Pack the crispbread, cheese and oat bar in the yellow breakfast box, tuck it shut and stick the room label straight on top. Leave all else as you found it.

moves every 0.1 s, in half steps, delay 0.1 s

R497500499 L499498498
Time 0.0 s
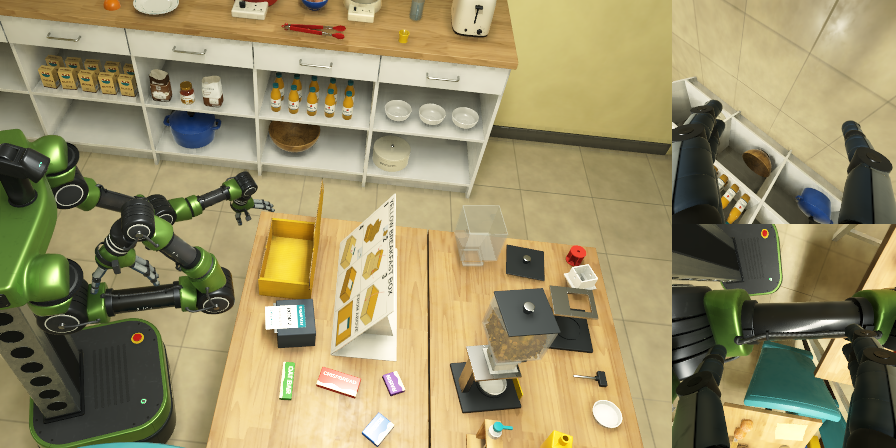C548 R388821475500600500596500528126t500425646i512574647m488574647e439843488 L446972670538588529413545478126t500575645i512426647m488426647e368906609

R497498499 L499496498
R497492499e500498500 L499492498e503490501
R499484498e500490500 L498484501e503484501
R499476498e500482500 L498474501e503474501
R499470498e500474500 L497466499e503466501
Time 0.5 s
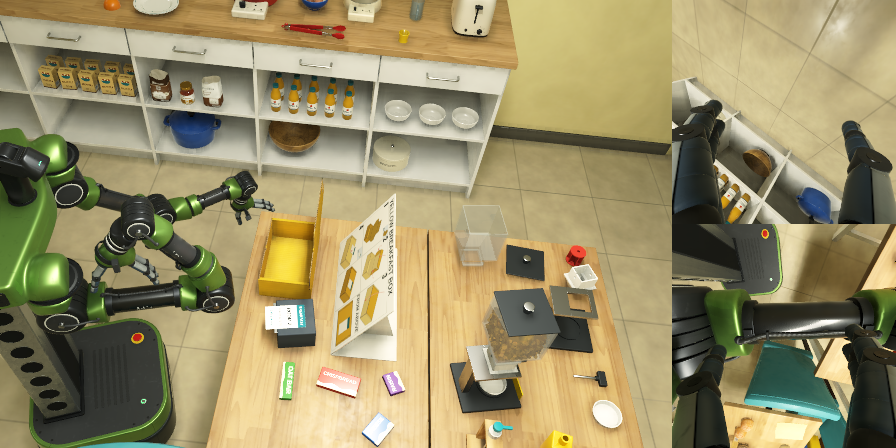C548 R388819475500600500596500528126t500425646i512574647m488574647e439841488 L446970670538588529413545478126t500575645i512426647m488426647e368904609

R497462499e500466500 L499458498e503456501
R496454497e500458500 L499452498e503450501
R496444497e500448500 L499444498e503446501
R497436499e500440500 L499436498e503444501
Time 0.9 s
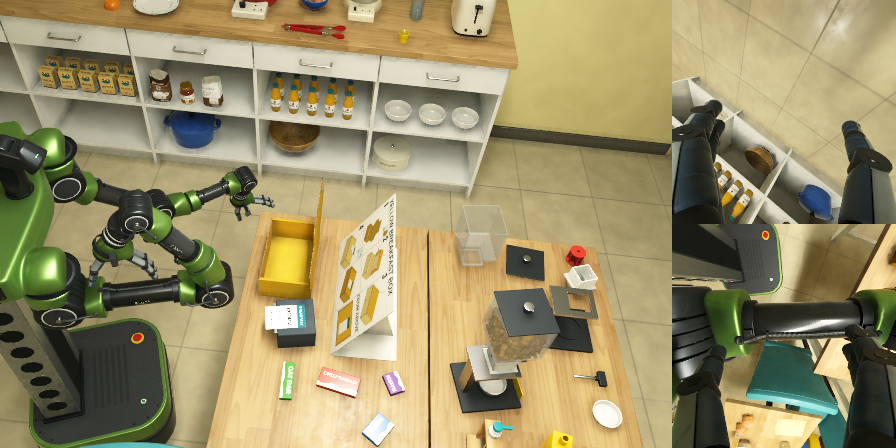C548 R388812475500600500596500528126t500425646i512574647m488574647e439834488 L446962670538588529413545478126t500575645i512426647m488426647e368897609

R499434498e500440500 L499434498e503444501
R499438498e500442500 L497436499e503444501
R499444498e500448500 L497442499e503444501
R497446499e500450500 L497444499e503444501
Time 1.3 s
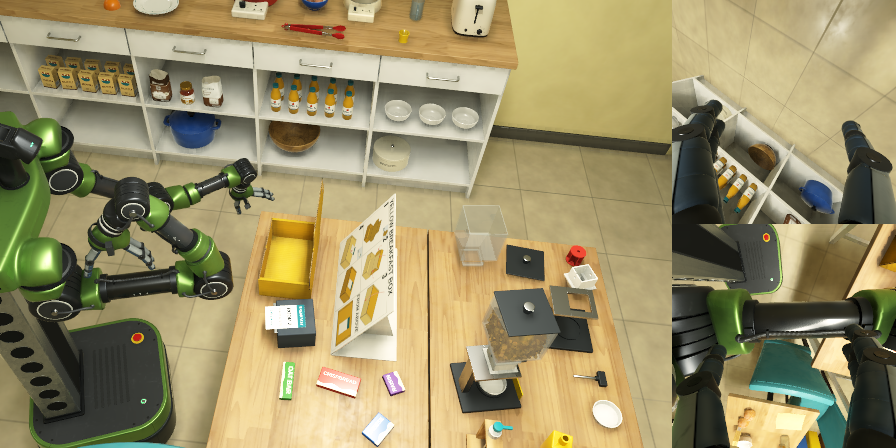C548 R388802475500600500596500528126t500425646i512574647m488574647e439824488 L446952670538588529413545478126t500575645i512426647m488426647e368888609

R497446499e500452500 L499446498e503444501
R497448499e500454500 L499446498e504444503
R497448499e500452500 L499446498e504444503
R496448497e500454500 L498446501e504444503
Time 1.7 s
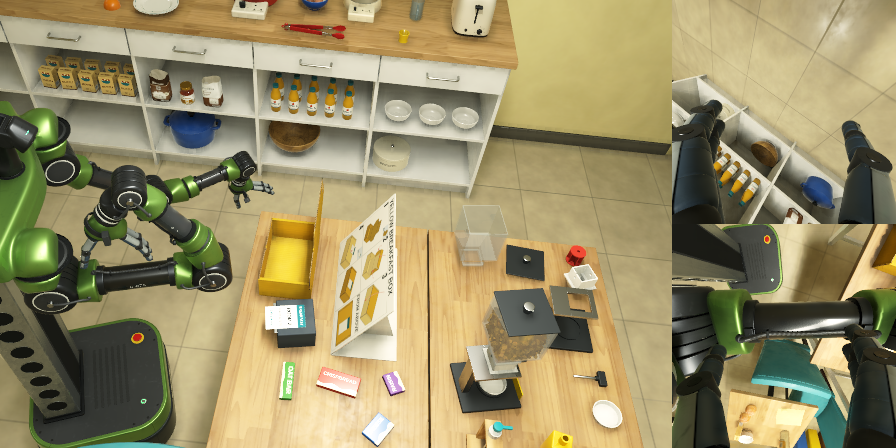C548 R388793475500600500596500528126t500425646i512574647m488574647e439815488 L446944670538588529413545478126t500575645i512426647m488426647e368880609

R498450496e500454500 L498448501e504444503
R498446496e500450500 L497444499e503444501
R499446498e500452500 L499444498e503442501
R497442499e500448500 L499440498e503442501
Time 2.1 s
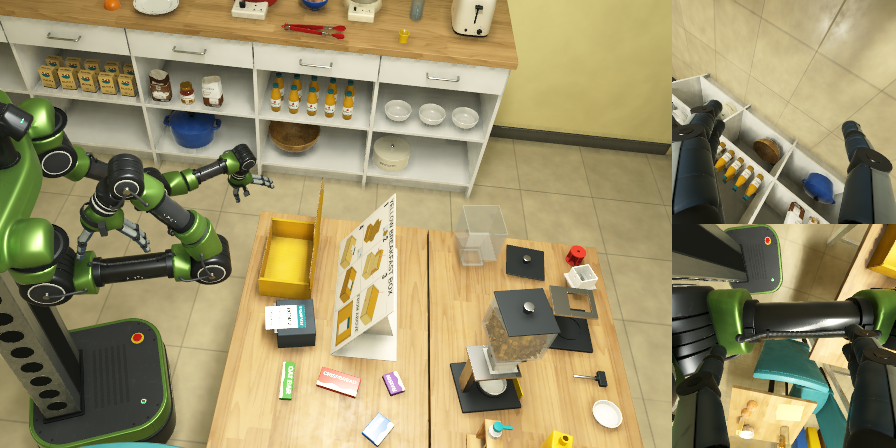C548 R388784475500600500596500528126t500425646i512574647m488574647e439806488 L446935670538588529413545478126t500575645i512426647m488426647e368871609

R497444499e498450501 L499442498e503442501
R497446499e498450501 L499444498e503442501
R497446499e500452500 L497446499e503442501
R497448499e500452500 L497446499e503442501
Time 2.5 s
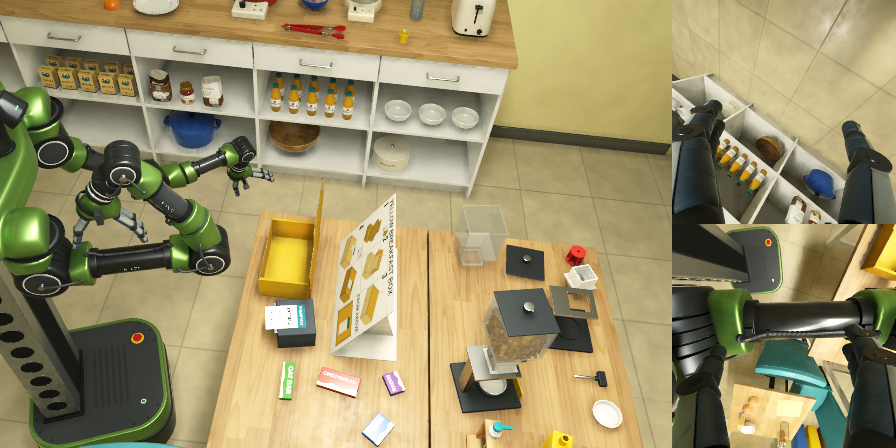C548 R388775475500600500596500528126t500425646i512574647m488574647e439797488 L446926670538588529413545478126t500575645i512426647m488426647e368862609

R499448498e500452500 L497446499e504442503
R498444496e500448500 L499442498e503442501
R498444496e500448500 L499442498e503442501
R496444497e500448500 L499442498e504442503
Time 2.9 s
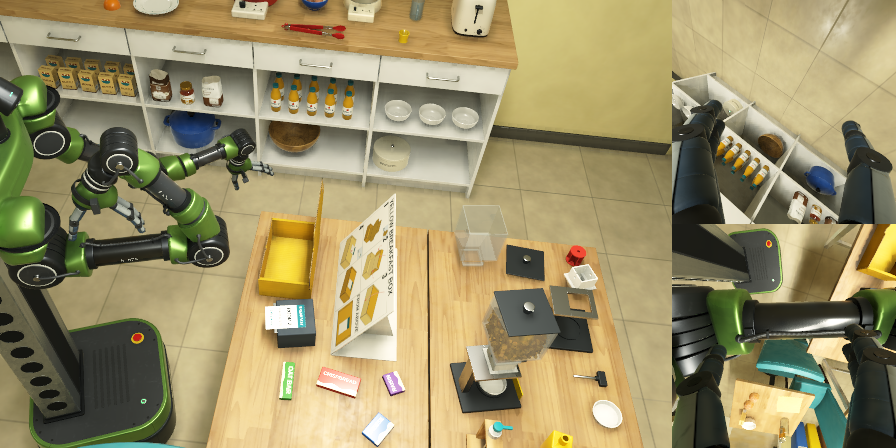C548 R388767475500600500596500528126t500425646i512574647m488574647e439788488 L446917670538588529413545478126t500575645i512426647m488426647e368853609

R497446499e498452501 L497444499e504442503
R497444499e498450501 L497444499e504442503
R497446499e500450500 L497444499e504442503
R497444499e500448500 L499442498e503442501
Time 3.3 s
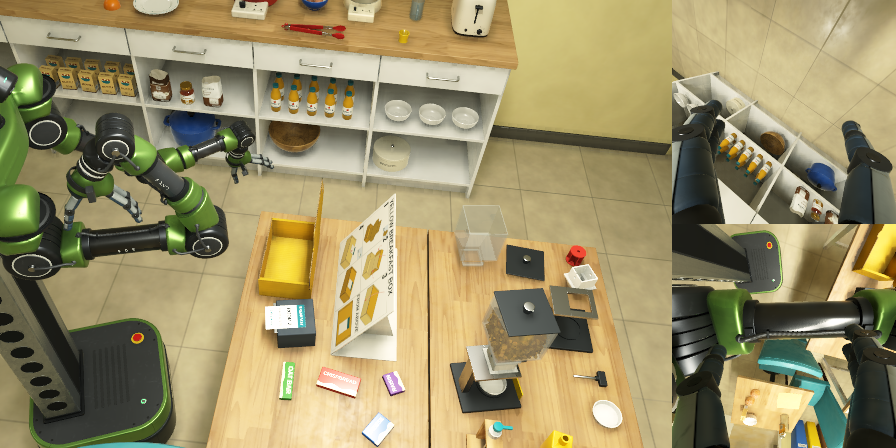C548 R388758475500600500596500528126t500425646i512574647m488574647e439780488 L446908670538588529413545478126t500575645i512426647m488426647e368844609

R496446497e500450500 L499444498e504442503
R498444496e500450500 L499444498e504442503
R498448496e500452500 L497446499e504442503
R499444498e500450500 L497442499e504442503
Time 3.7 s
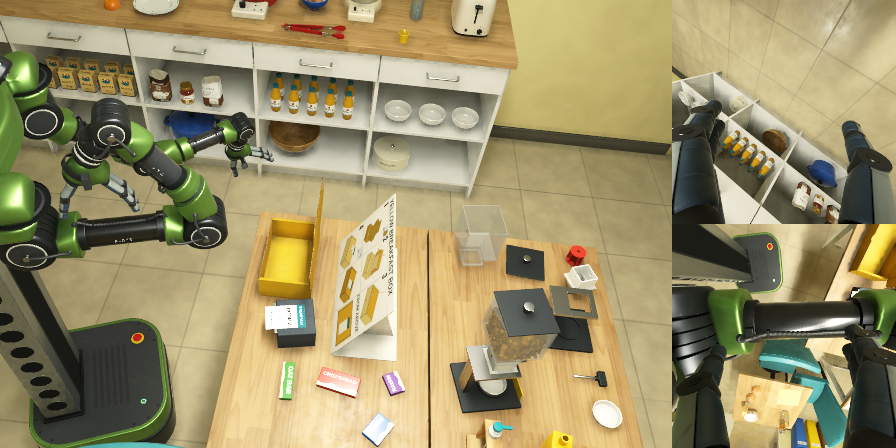C548 R388749475500600500596500528126t500425646i512574647m488574647e439771488 L446899670538588529413545478126t500575645i512426647m488426647e368835609

R497446499e498450501 L497444499e504442503
R497446499e499450503 L499444498e504442503
R497446499e498452501 L499444498e504442503
R496446497e500452500 L499444498e504442503
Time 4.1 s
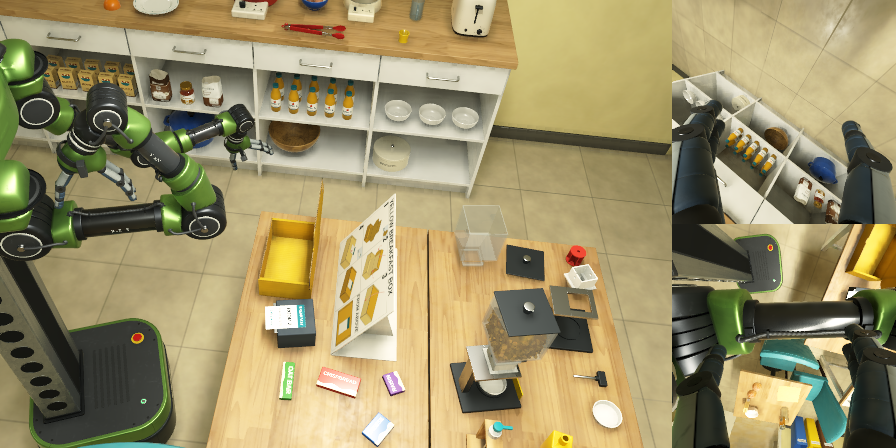C548 R388740475500600500596500528126t500425646i512574647m488574647e439762488 L446890670538588529413545478126t500575645i512426647m488426647e368826609

R496448497e500452500 L499446498e504442503
R496448497e500452500 L497446499e504442503
R497446499e500450500 L497444499e504442503
R499444498e500450500 L497444499e503442501
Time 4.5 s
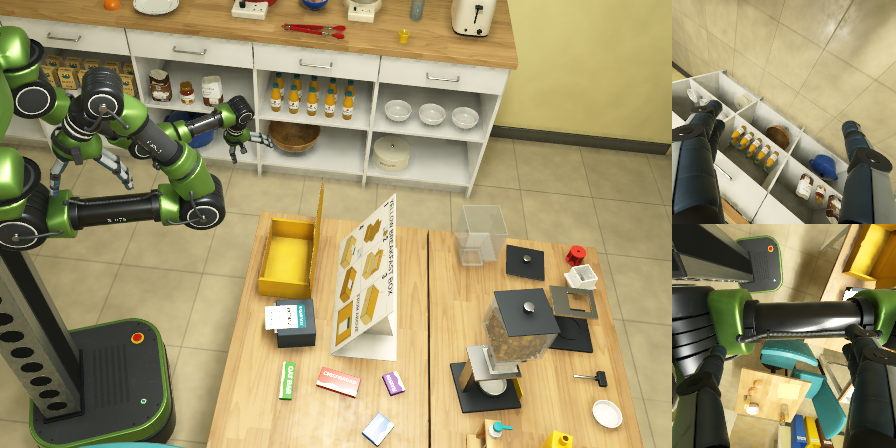C548 R388731475500600500596500528126t500425646i512574647m488574647e439753488 L446882670538588529413545478126t500575645i512426647m488426647e368817609

R499448498e500454500 L497448499e504442503
R496456497e500460500 L499454498e504442503
R496464497e498470501 L499462498e505446502
R496472497e498478501 L499470498e505458502
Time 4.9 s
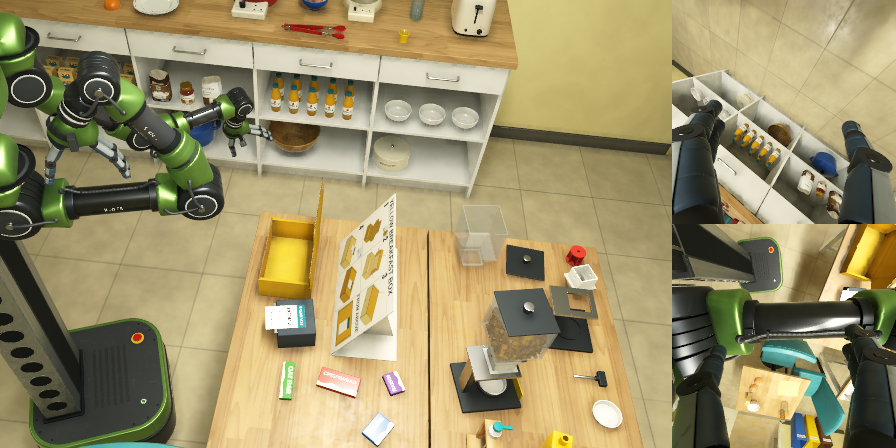C548 R388724475500600500596500528126t500425646i512574647m488574647e439746488 L446874670538588529413545478126t500575645i512426647m488426647e368809609

R497480499 L499478498e504472503
hold
hold
hold
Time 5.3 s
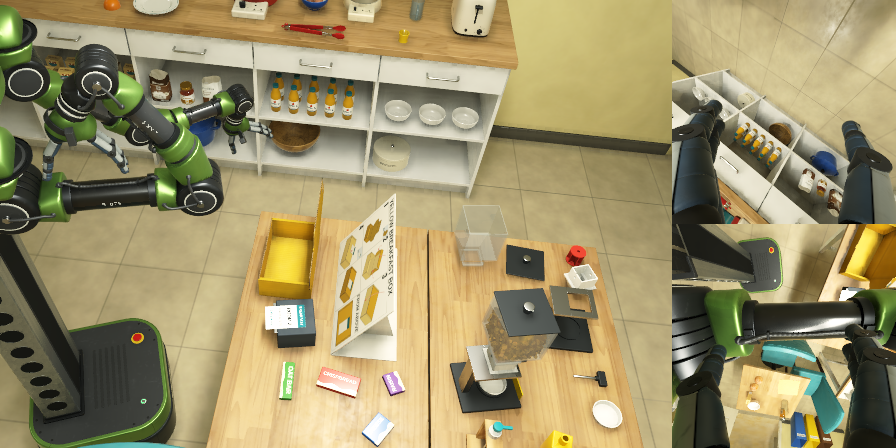C548 R388721476500600500596500528126t500425646i512574647m488574647e439743488 L446872670538588529413545478126t500575645i512426647m488426647e368806609

R498498496
B502497500
B507489501
L498496496 B513478502
B520467503
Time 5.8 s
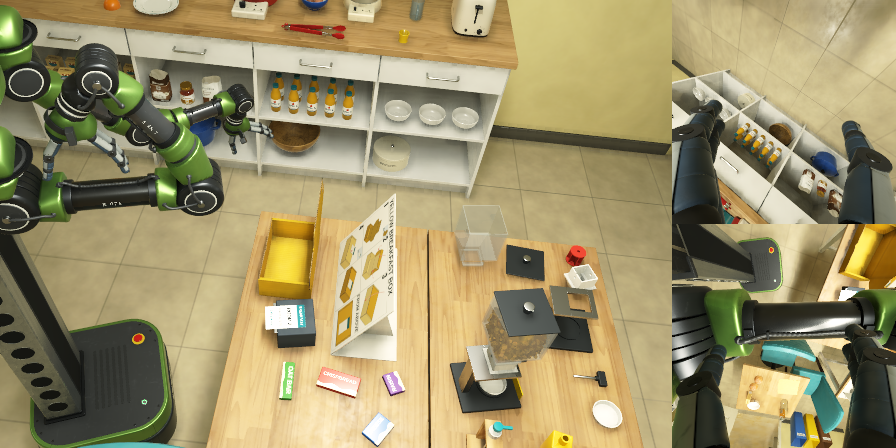C548 R389721474500600499596500529126t500425646i512574647m488574647e443744484 L447872669539588528414545478126t500575645i512426647m488426647e372806605

B525458504
B529452504
B531448505
B532447505
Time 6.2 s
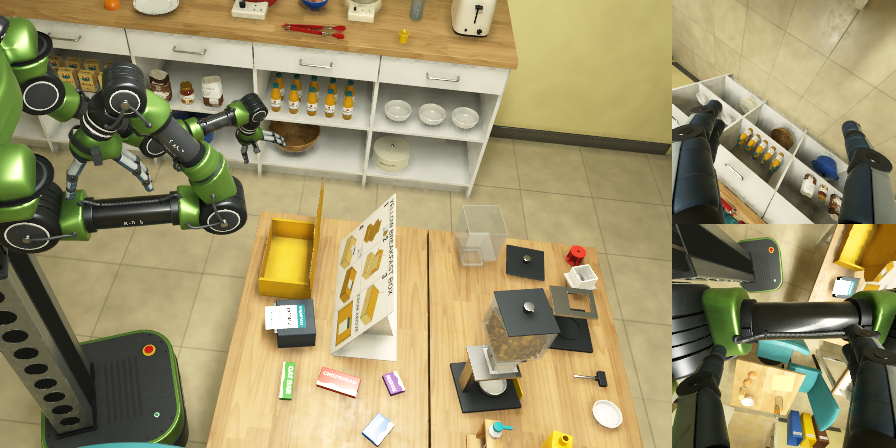C548 R408722458500600500596500530126t500425646i512574647m488574647e461744469 L463872654538588529414545477126t500575645i512426647m488426647e389806590

B531448505
B529452504
B525458504
B520466503
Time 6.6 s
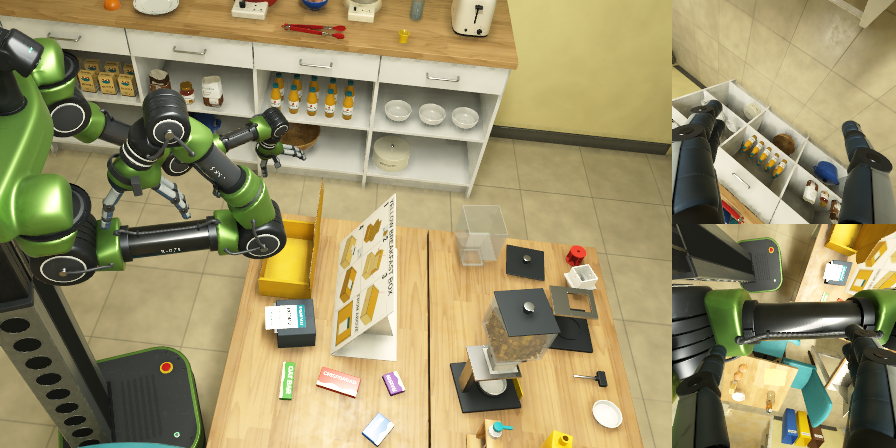C548 R428722442500600500595500531126t500425646i512574647m488574647e480743455 L480872639537588530414545476126t500575645i512426647m488426647e406806574

B515475502
B509486501
hold
hold
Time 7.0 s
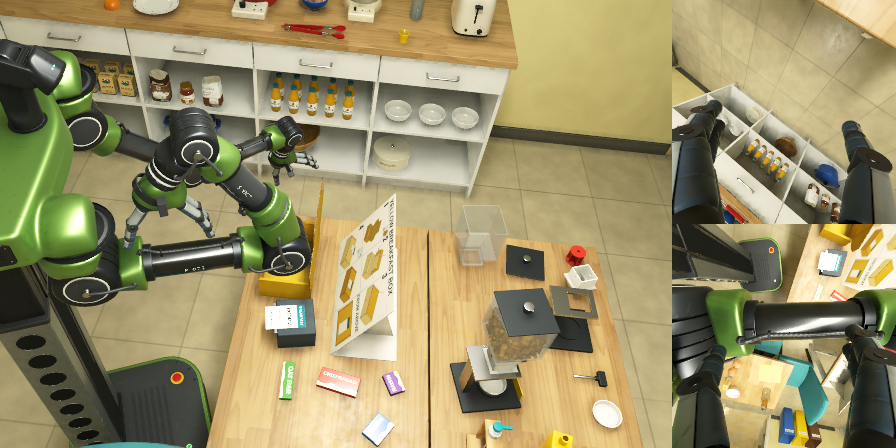C548 R437722435499600500595500532126t500425646i512574647m488574647e487743451 L488871632537588530414545475126t500575645i512426647m488426647e411806569

hold
hold
hold
hold
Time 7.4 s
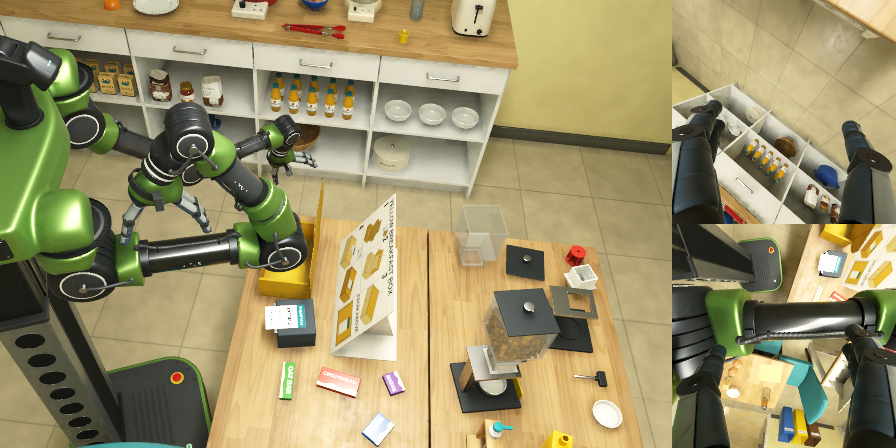C548 R435721437500600500595500532126t500425646i512574647m488574647e486743451 L486872633537588530414545475126t500575645i512426647m488426647e411806569

hold
hold
hold
R504484503498500513500t500503500i500497500m500497500
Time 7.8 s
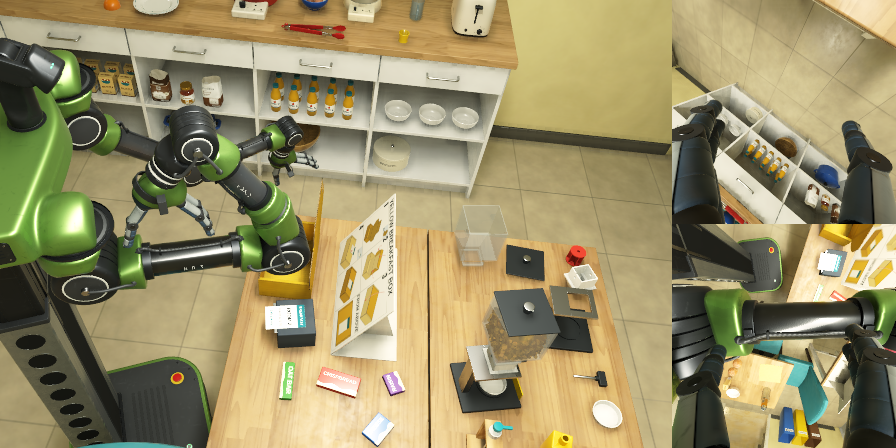C548 R436721436500600500595500532126t500425646i512574647m488574647e487743450 L487872633537588530414545475126t500575645i512426647m488426647e412806569

R517468502493500529500t500512500i500489500m500489500
R538446507486500555500i500489500m500489500
R556428511480500578500t500511499i500490499m500490499 L501498497
R571414514474500600500t500503500i500501500m500501500
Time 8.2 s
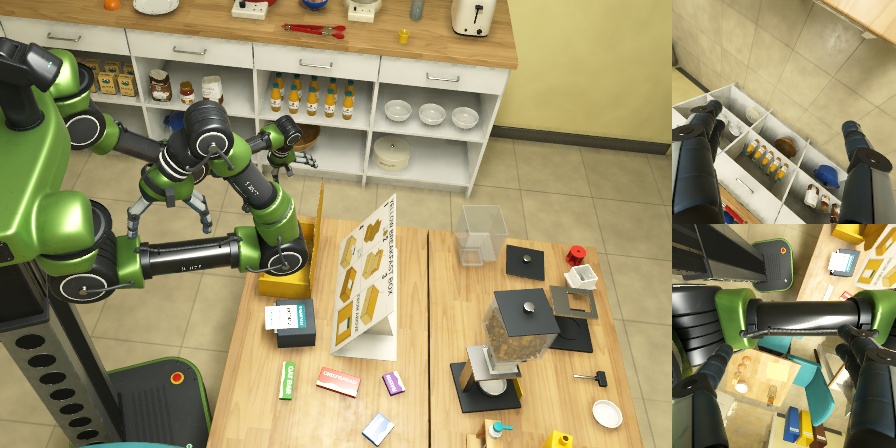C548 R439715437480598495593520531109t500436646i512563647m488563647e486749450 L487872633537588530414545475126t500575645i512426647m488426647e412806569

R581404516469500612500t500509501i500493501m500493501
R591398518466500620500t500503500i500496500m500496500
R598396518465500622500t500503499i500497499m500497499
R613400522466500624500i500497499m500497499
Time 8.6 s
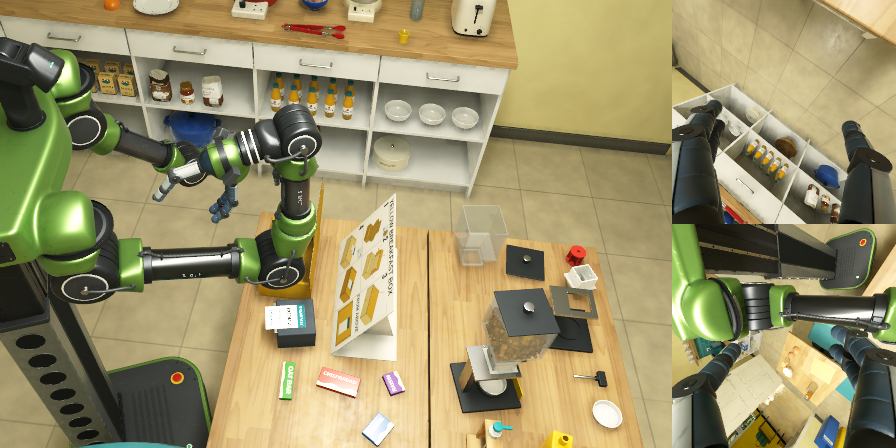C548 R453697440421558479555581520097t500443646i512557647m488557647e484761450 L487872633537588530414545475126t500575645i512426647m488426647e411806569

R629408522466500624500t500511501i500492501m500492501
R646424527468500619500t500501500i500498500m500498500
R658442529469500616500t500498500
R666468532470500611500
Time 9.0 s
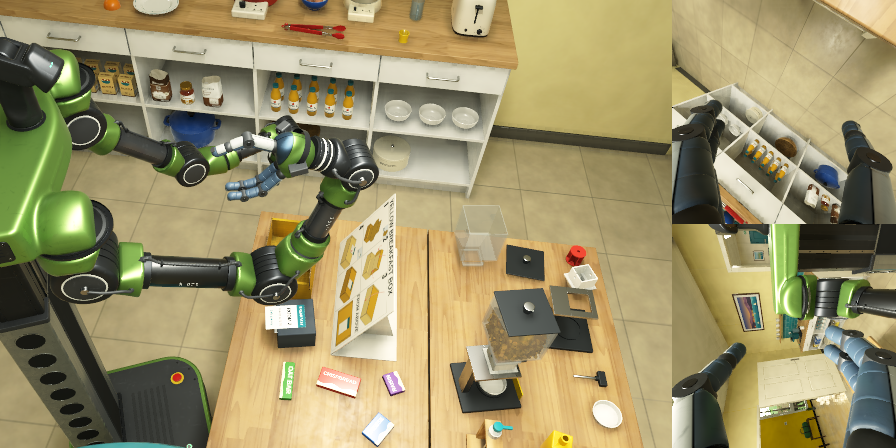C548 R472683444403500474499600505089t500447646i512553647m488553647e479774448 L487872633537588530414545475126t500575645i512426647m488426647e411806569

R668492531471502608500
R664522528472502605500
R658550525472502605500
R642584520475502606500
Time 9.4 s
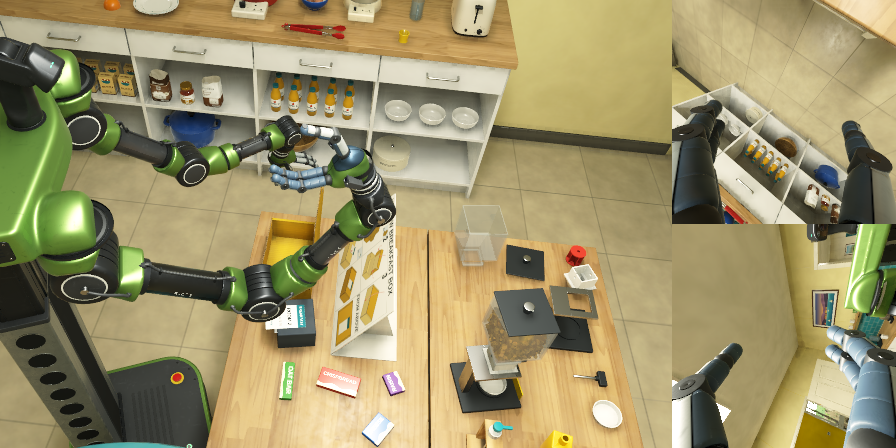C548 R500681450422441480442581490094t500444646i512555647m488555647e471790444 L487872633537588530414545475126t500575645i512426647m488426647e411806569

R620614513475502606500
R591642506476500603500
R565660499475498599500
R546670498480496594500
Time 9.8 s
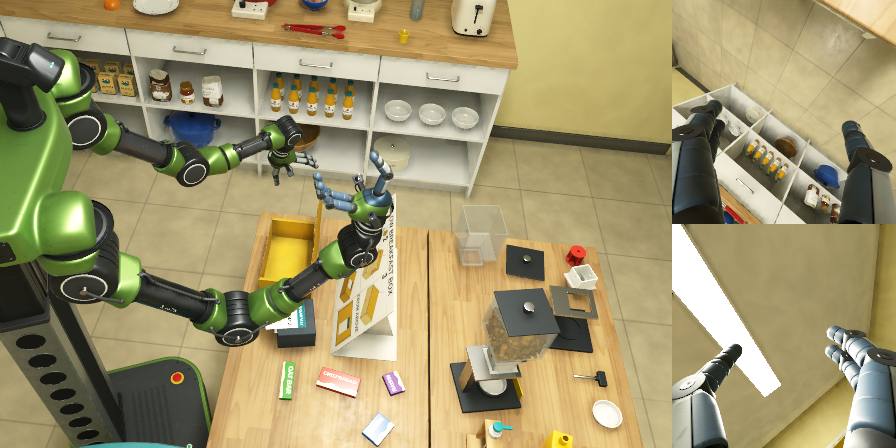C548 R521698452468406491407533482094t500444646i512555647m488555647e451811439 L487872633537588530414545475126t500575645i512426647m488426647e411806569

R536672499482494591500
R533672503482496591500
R532672506479500593500
R530672505467506596500
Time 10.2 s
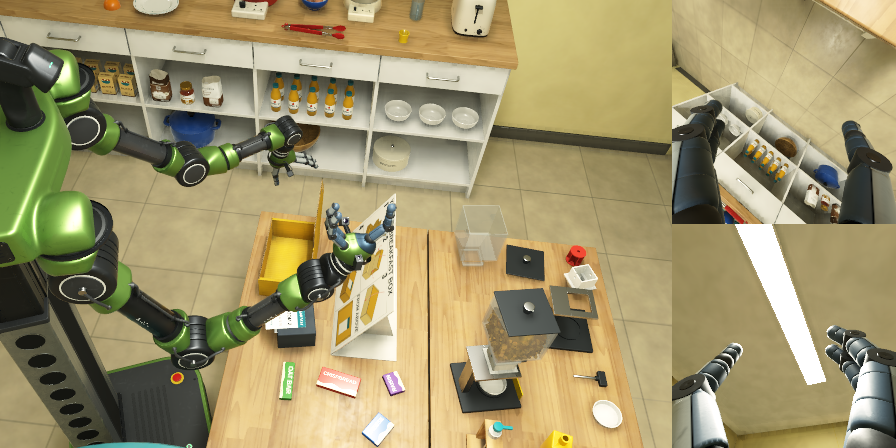C548 R529727453520402502404480479094t500444646i512555647m488555647e427825433 L487872633537588530414545475126t500575645i512426647m488426647e412806569

R525670500455512599500
R514670497443514598500
R503670494433512596500
R493672490431508593500
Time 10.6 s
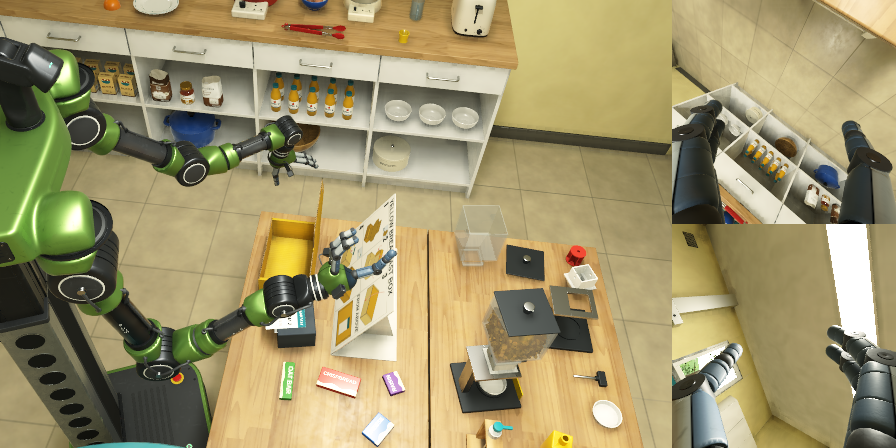C548 R535755454569431521429429497094t500444646i512555647m488555647e411829430 L487872633537588530414545475126t500575645i512426647m488426647e412806569

R485672488431504588500
R480670483436500584500
R479670482438498580500
R481670481443496576500
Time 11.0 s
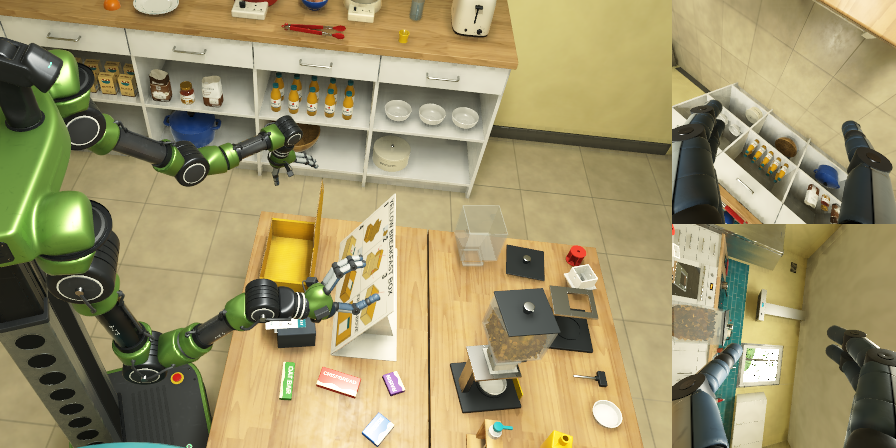C548 R534785453592483536471409531094t500444646i512555647m488555647e408830429 L487872633537588530414545475126t500575645i512426647m488426647e412806569

R483670482444494575500
R483668482448492573500
R483668482449490575500
R484668483450488576500
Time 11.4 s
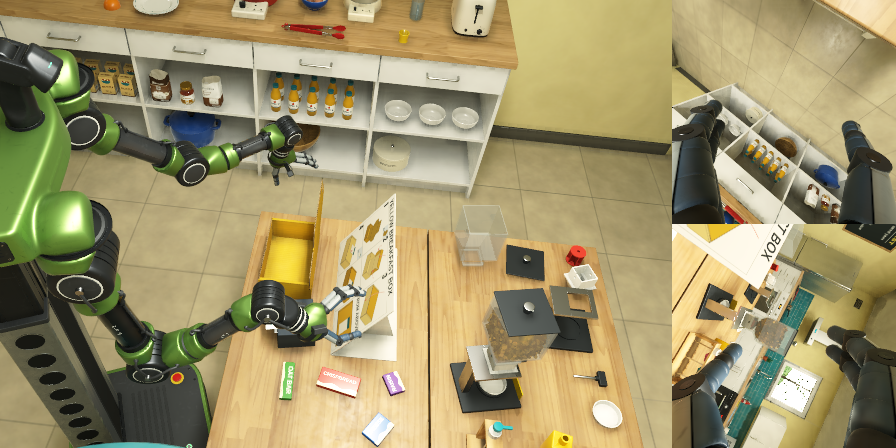C548 R531814450587532537505419558094t500444646i512555647m488555647e412829429 L487872633537588530414545475126t500575645i512426647m488426647e412806569

R487668484450486576500
R488668486449484579500
R487666489447482580500
R488656495449480579500
